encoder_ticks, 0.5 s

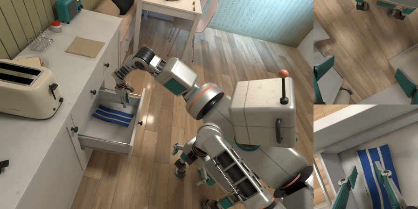R joints -5 129 -48 83 4 53 140, 359 -744 508, -14 19 -97, 82 58 -1, 46. L joints 165 0 -86 99 -98 109 -115, 489 -80 835, 0 0 -100, 0 100 0, 144. Torso joints 18. Camera 878 -5 1572, -51 -43 -75, -77 61 17
1991,3511,1507,2993,2091,2650,3646,46,3923,2045,1072,3177,938,3286,744,144,18

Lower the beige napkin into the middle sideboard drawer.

2076,3575,1443,3038,2135,2630,3661,46,3923,2046,1073,3179,937,3285,746,144,18
